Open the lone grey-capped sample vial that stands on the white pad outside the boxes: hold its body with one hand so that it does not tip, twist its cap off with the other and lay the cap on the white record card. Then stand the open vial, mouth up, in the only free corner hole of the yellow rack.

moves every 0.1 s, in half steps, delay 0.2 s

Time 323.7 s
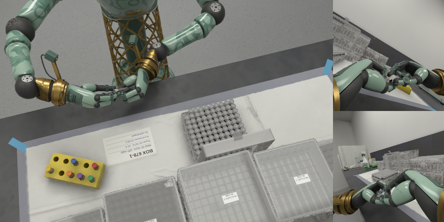C564 R465659340572551547564478427002t514529605i513550605m505537556e398649386 L464663337414512450455530584000t514463602i515465556m505466551e533665413

R501500505t500497500i500504500
Rt500496500i500504500
Ri500503500
Ri500503500
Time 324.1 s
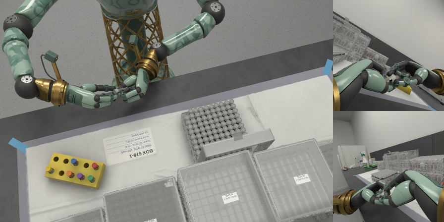C564 R465659340572551547564478426006t514526605i513553606m505537556e398648386 L464663337414512450455530584000t514463602i515465556m505466551e533665413

Ri499503500
hold
Ri499503500
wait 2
Ri500502501
hold
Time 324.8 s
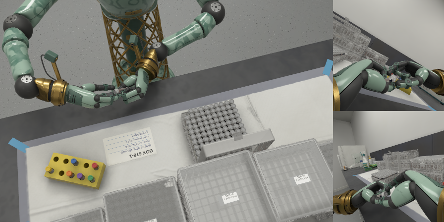C564 R465659340572551547564478426010t514523605i513556605m505537556e398648386 L464663337414512450455530584000t514463602i515465556m505466551e533665413

R501500505504500500500t499502499i500501500m500500507
R501500503515504502500t499501499i500499500
R501502503524510507500m500500505
R501502503528514512500t499500500i499498500
R500500504527516516500
R501498505526518518500
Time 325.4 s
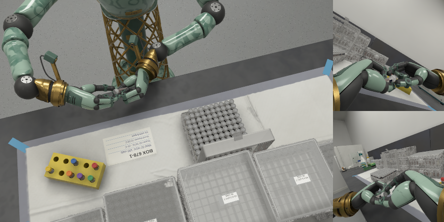C564 R465659339573548550562487422008t513524604i513555605m505537562e398647386 L464663337414512450455530584000t514463602i515465556m505466551e533665413

R503498507526518518500
R503500507526516518500
R501500505524516519500
R502500504524516519500
